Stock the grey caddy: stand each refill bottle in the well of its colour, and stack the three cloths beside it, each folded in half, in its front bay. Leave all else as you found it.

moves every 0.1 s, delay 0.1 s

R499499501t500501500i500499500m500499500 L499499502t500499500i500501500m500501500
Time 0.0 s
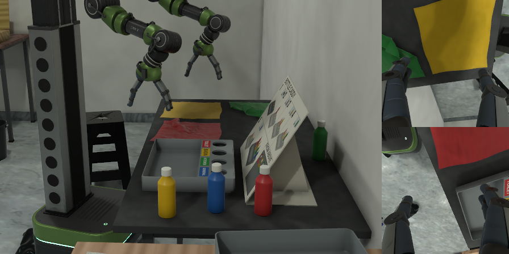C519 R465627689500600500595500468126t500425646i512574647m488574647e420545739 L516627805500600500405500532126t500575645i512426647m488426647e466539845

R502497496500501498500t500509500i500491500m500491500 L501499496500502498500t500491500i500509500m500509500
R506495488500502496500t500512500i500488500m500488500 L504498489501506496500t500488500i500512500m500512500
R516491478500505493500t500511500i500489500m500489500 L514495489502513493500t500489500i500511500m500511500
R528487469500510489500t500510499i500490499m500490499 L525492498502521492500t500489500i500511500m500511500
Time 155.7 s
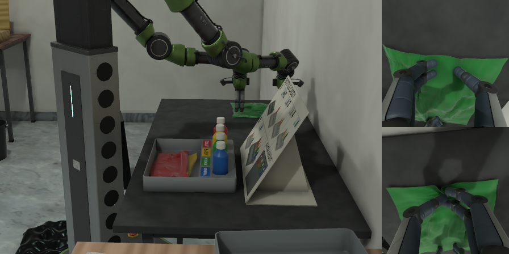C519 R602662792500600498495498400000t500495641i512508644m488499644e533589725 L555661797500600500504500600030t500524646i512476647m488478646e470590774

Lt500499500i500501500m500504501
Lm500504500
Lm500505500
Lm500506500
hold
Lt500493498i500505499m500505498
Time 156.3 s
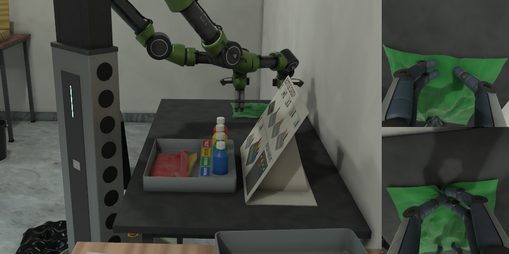C519 R602662792500600498495498400000t500495641i512508644m488499644e533589725 L555661797500600499504501600028t500525646i512477647m488482647e470590774

Lt500484495i500511497m500512496
Lt500477491i500517494m500517493
hold
Lt500489495i500517495m500510496
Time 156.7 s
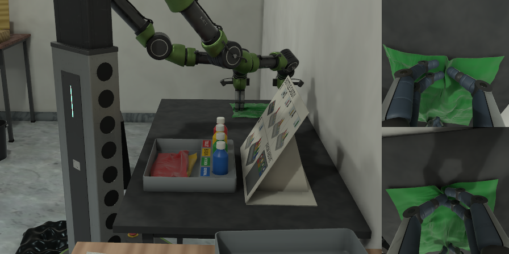C519 R602662792500600499495499400000t500495641i512508644m488499644e533589725 L555662796499600499504501600001t500507639i512484644m488493643e470590774

Lt500493498i500512497
Li500510498m500509497
hold
Lt500493497i500511497m500510496
Lm500511496
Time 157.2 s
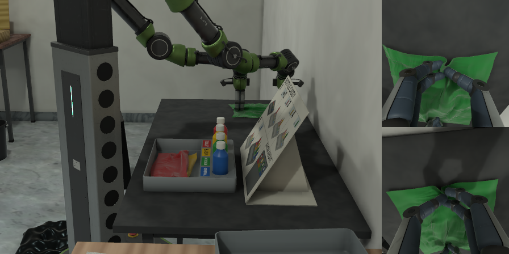C519 R602662792500600499495499400000t500495641i512508644m488499644e533589725 L556662796500600499504501600000t500506640i512488644m488494644e470590774

Lt500492497
R499494500 L497496502
R499485500 L497487502
R499474500i500490496 L498476501t500491496i500511496m500512495
R498465500 L498466499t500490496
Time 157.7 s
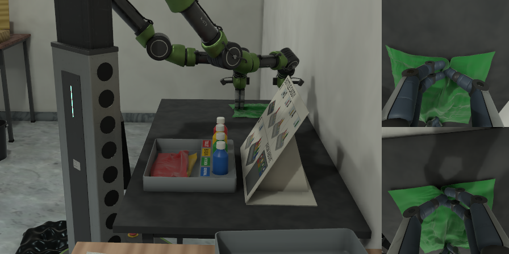C519 R602659792500600498495498400000t500495641i512507644m488499644e532590724 L555659797500600499504501600000t500506640i512492644m488494644e469591774

R497457499 L498456499m500512495
R497450499t500512494 L498449499501501500500i500509497
R498441499501500500500 L499441499t500489495m500513494
R497435498501501500500m500488494 L498436498501501500500i500510496
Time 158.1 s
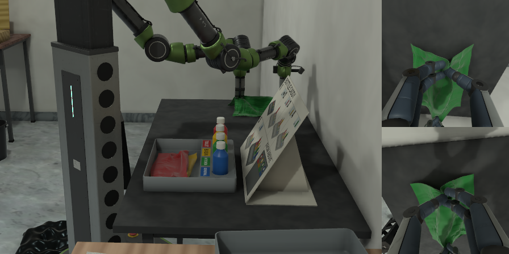C519 R602643792500600499495499400000t500495641i512507644m488499644e531591724 L555643797500600500505500600000t500506641i512492644m488494645e468592774

R493436487501504500500i500490495 L494437492500504500500
R486443473501508500500 L489443485500508500500m500514494
R478455457500512500500 L483455477500512500500
R472466446500516500500 L479466471501515500500
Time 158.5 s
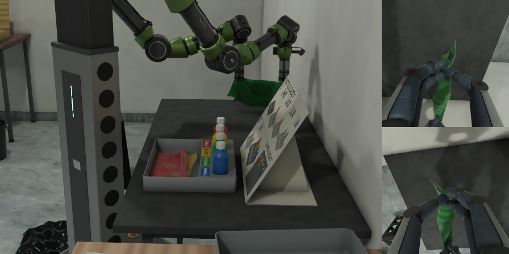C519 R597622783501600500486500401000t500495641i512507644m488499645e528595720 L552623792500600500514500599000t500506641i512492644m488494645e467592772

R470474440500518501500 L477475468500517501500t500488494i500510495
R469478439500518501500 L477478467500518501500
R469479439499518501500 L478479467500518501500
R468480439499518501500 L478479466500518500500
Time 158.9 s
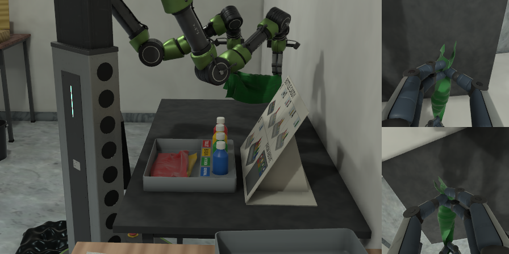C519 R587614763501600501466501406000t500495641i512507644m488499645e518603710 L544615781500600501534499594000t500506641i512492644m488495645e461597768

R467480439499518501500 L479479466500518500500
R466480439499518500500 L479479466500518500500
R465479440499518500500 L480479465499518500500
R465479440499519500500 L481479465499518500500
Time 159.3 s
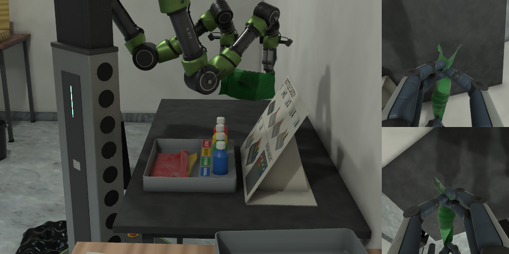C519 R577608745501600501449501414000t500495641i512507644m488499645e508608701 L539609771500600501551499586000t500506641i512492644m488495645e457599764

R466479442499518501500 L482479466500518500500
R467480444499517501500 L483480467500517500500
R472484453499515501500 L485483471500515501500
R477488463499512501500 L488487478500511501500
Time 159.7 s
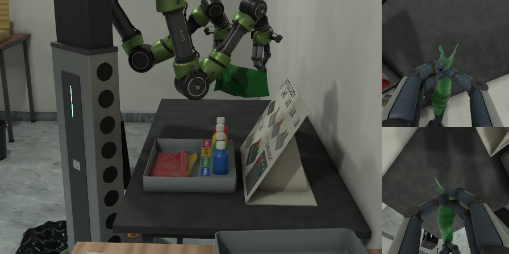C519 R566602727501600501433501426000t500495641i512507644m488499645e500611694 L533602760500600501567499575000t500506641i512492644m488495645e455600760

R486492477 L492492487500507500500
R493496489
R497498497499501500500 L497498498499501500500
L498499500
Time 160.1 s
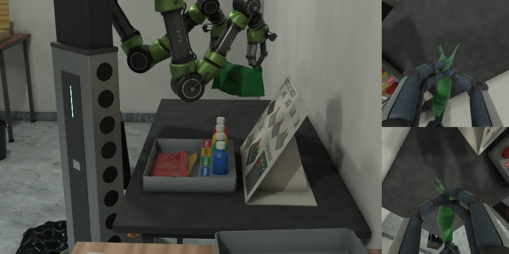C519 R563600721500600500429500430000t500495641i512507644m488499645e498611693 L531600756500600500571500570000t500506641i512492644m488495645e454600759

hold
hold
hold
hold
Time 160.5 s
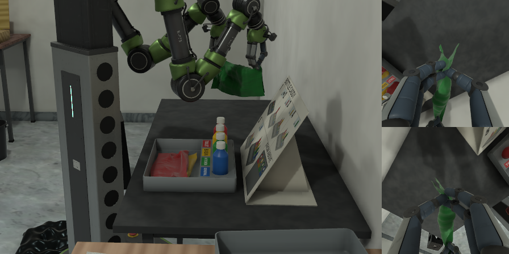C519 R562600721500600500429500430000t500495641i512507644m488499645e498611693 L531600756500600500571500570000t500506641i512492644m488495645e454600759

B498500497
B491502489
B481504477
B471506464
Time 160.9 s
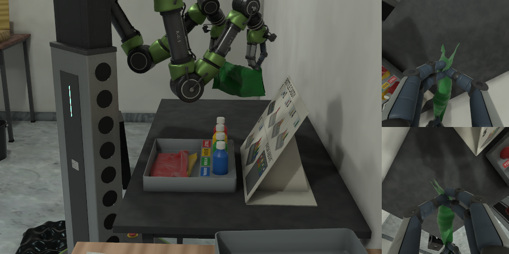C519 R561600716500600499426499432000t500495641i512507644m488499645e494611689 L530601752500600500573501568000t500506641i512492644m488495645e452600757

B463508453
B455510444
L498499500 B449512436
B444514429
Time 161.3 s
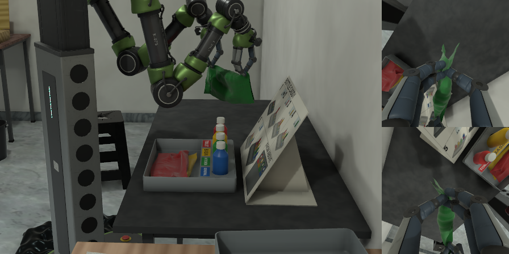C519 R542600687500600500417500445000t500495641i512507644m488499645e473611671 L517600727500600500583500556000t500506641i512492644m488495645e442600744

B440516423
B437516420
R497499501 B436516419
B436516419
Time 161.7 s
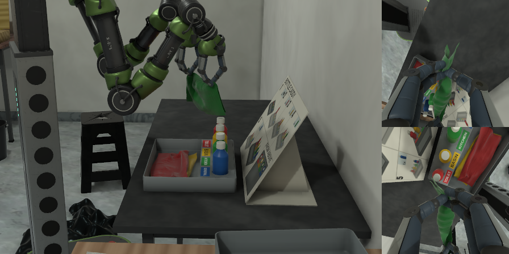C519 R508600651500600500406500465000t500495641i512507644m488499645e438611651 L493600696500600500593500536000t500506641i512492644m488495645e424600730

B438516421
B441515425
B446513431
B452511439
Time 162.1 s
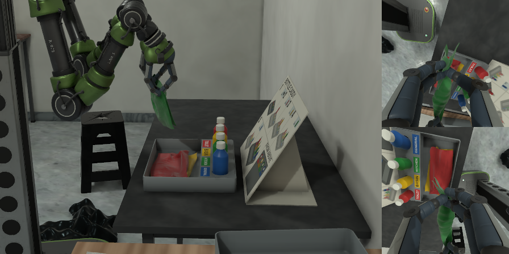C519 R464600623500600500401500488000t500495641i512507644m488499645e400611641 L461600670500600500599500512000t500506641i512492644m488495645e405600720

B459510448
B467508458
B476505469
B485503481
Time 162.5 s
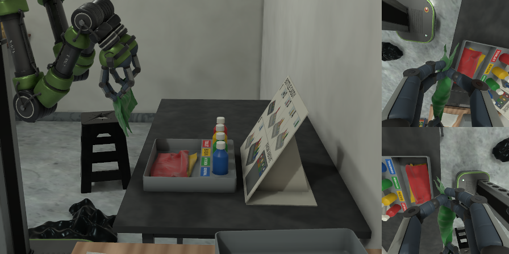C519 R443599614500600500400500499000t500495641i512507644m488499645e378611638 L445600661500600500600500502000t500506641i512493644m488495645e392600716

B494501492
hold
hold
hold
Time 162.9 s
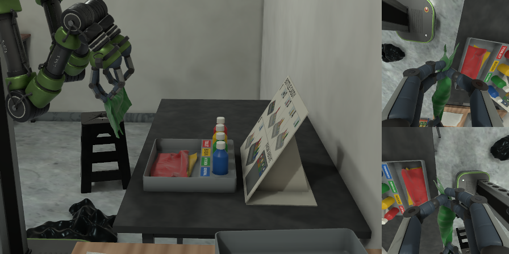C519 R442600613500600500400500500000t500495641i512507644m488499645e375611638 L444600660500600500600500500000t500506641i512493644m488495645e391600716

hold
hold
hold
hold
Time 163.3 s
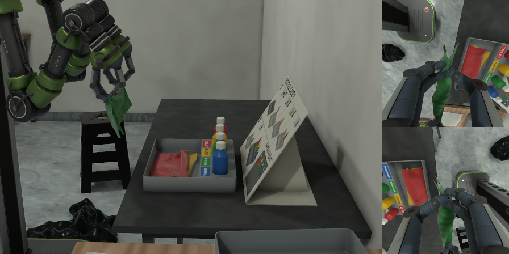C519 R441600613500600500400500500000t500495641i512507644m488499645e375611638 L443600660500600500600500500000t500506641i512493644m488495645e391600716

hold
hold
hold
hold
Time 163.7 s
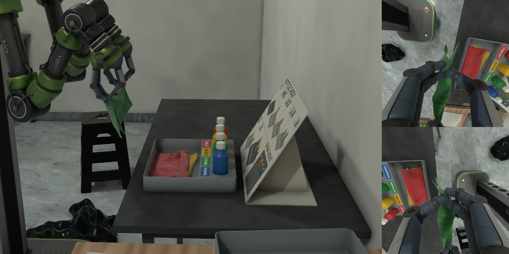C519 R441600613500600500400500500000t500495641i512507644m488499645e375611638 L444600660500600500600500500000t500506641i512493644m488495645e391600716

hold
hold
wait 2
R500507501 L500508501
R501517501 L502517500
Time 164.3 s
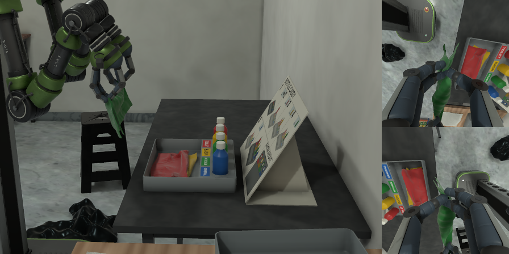C519 R441600613500600500400500500000t500495641i512507644m488499645e375611638 L443600660500600500600500500000t500506641i512493644m488495645e391600716

R503532500 L504531500
R506542500 L507541500
R507550499500501500500 L508549500
R508553500 L509553500500501500500
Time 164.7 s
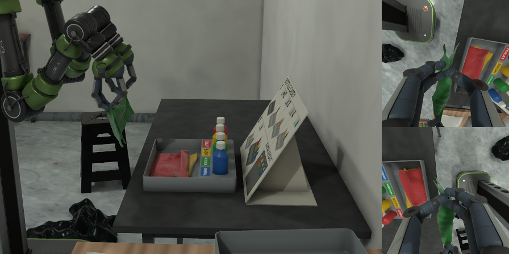C519 R443613613499600500400499501000t500495641i512507644m488499645e367612643 L446613659500600500600500500000t500506641i512493644m488495645e389603721

R508554499 L509553499
R508553500 L509553499
R511551499 L512551499499501499500
R516547499500501499500 L517547499
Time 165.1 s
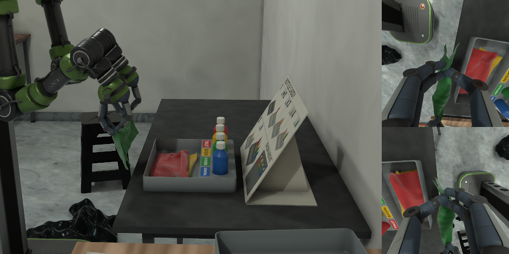C519 R446629612499600500400499501000t500496641i512507644m488499645e359612646 L449629659500600501600500499000t500506641i512493644m488495645e387605726

R526535499 L527535500
R535522499 L536522500
R542510499 L543510500
R546505500 L546504499
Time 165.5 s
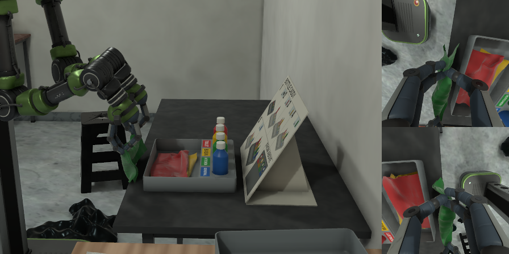C519 R455640611499600500400499502000t500496641i512507644m488499645e364612644 L458641658500600500600500499000t500506641i512493644m488495645e391604725

R546503500 L545503499
R545504500 L544504500
R540506500 L540507500
R535509500 L535509500
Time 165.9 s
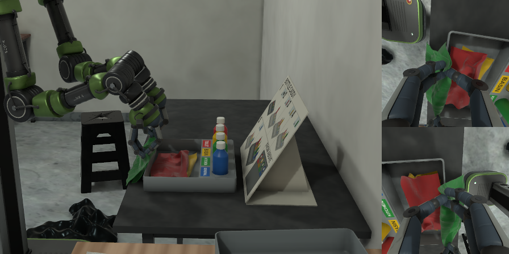C519 R471642610499600500400499502000t500496641i512507644m488498645e377611639 L473642657500600500600500499000t500506641i512493644m488495645e399599720

R530513500 L531512500
R528515500 L528515500
R527516500 L527517500
R527517500 L526517500
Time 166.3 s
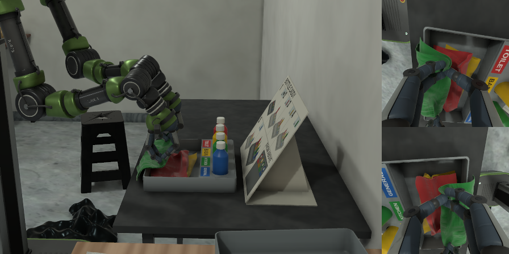C519 R481647610499600500400499502000t500496641i512507644m488498645e385609637 L484647656500600500600500499000t500506641i512493644m488495645e406595717

R526517500 L527517501
R526517500 L526517501
R524515500 L524515500
R521513500 L520513500
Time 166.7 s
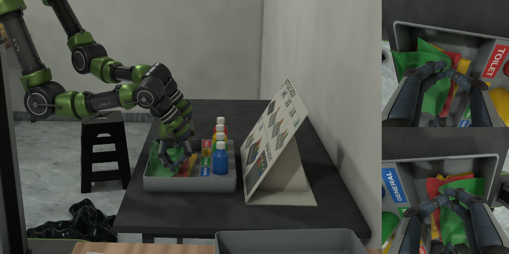C519 R491653609499600500400499502000t500496641i512507644m488498645e392607636 L494653656500600500600500499000t500506641i512493644m488495645e413589714

R513508500 L513508501
R506504501i500490496 L506504501i500510496
R499500501t500504498i500496498m500497497 L500501501t500495498i500504498m500506497
R497499502t500491502i500507501m500512501 L497499501t500508502i500493501m500493500
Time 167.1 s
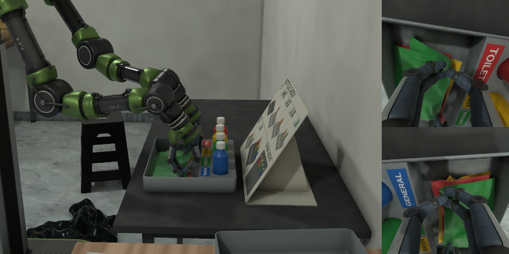C519 R495656609500600500400500502000t500495641i512507644m488498645e395606635 L498656656500600500600500499000t500506641i512492644m488495645e416586712

R496499501t500482504i500515502m500520502 Lt500517504i500486502m500483501
Rt500480504i500516502m500521502 Lt500519504i500484502m500482501
Rt500487503m500519502 Lt500512502i500489501m500487501
Rt500495501i500505501m500513501 Li500495501
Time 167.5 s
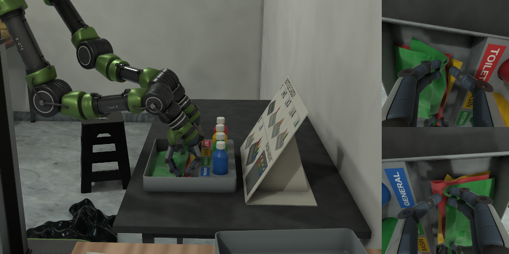C519 R494656609500600500400500502027t500477645i512522646m488519646e394606635 L498656656500600500600500499028t500523645i512478646m488479646e415586712

Rm500505500
R499498501m500500499 L498498501
R499492501m500498500 L498492501
R499485501 L498485501
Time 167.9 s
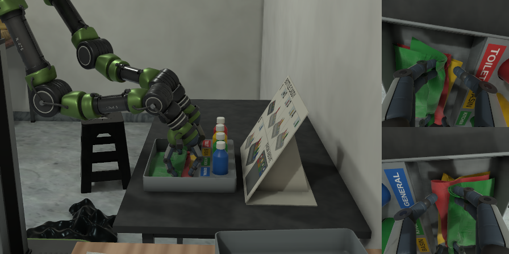C519 R494656609500600500400500502030t500476646i512523647m488524646e394606635 L498656656500600500600500499030t500524645i512476647m488477646e415586713

R500478501 L499479501
R499475501 L499475501
R497472501 L497472501
R494469501 L494468501
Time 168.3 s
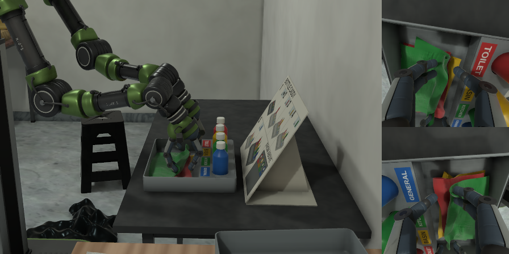C519 R494648609500600500400500502030t500476646i512524647m488523647e395606635 L497648656500600500600500499030t500524645i512476647m488477646e414587713

R489461501 L488461501
R483454502 L483455502
R475451502 L475452502
R467452502t500496500i500503500m500504500 L467452502t500505500i500496499m500496500
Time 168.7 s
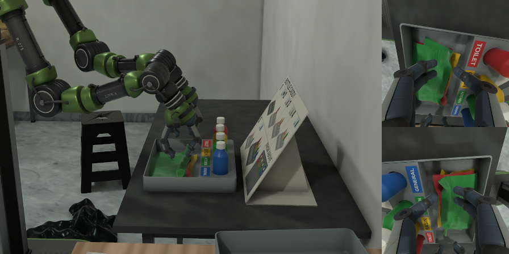C519 R491637609500600500400500502030t500476646i512523647m488523647e394606635 L494637656501600500600499499031t500524645i512476647m488477646e411590714

R459456502t500493500i500507500m500507500 L458457502t500507500i500494499m500493500
R452461502 L452461503i500494500m500494500
R450466502 L450466503
R451470502 L452470503
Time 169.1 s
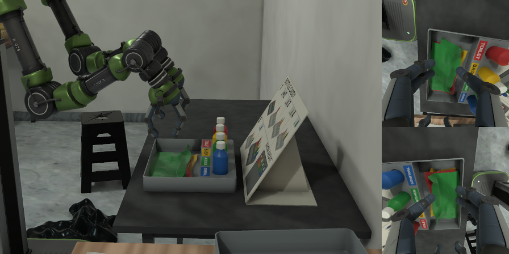C519 R476621610501600500400501502043t500469646i512530647m488529647e387608636 L478621657501600499600499499043t500531645i512471647m488470646e404595716

R460476502 L460476502
R470483502 L470483502
R483490502 L483490501
L492495501
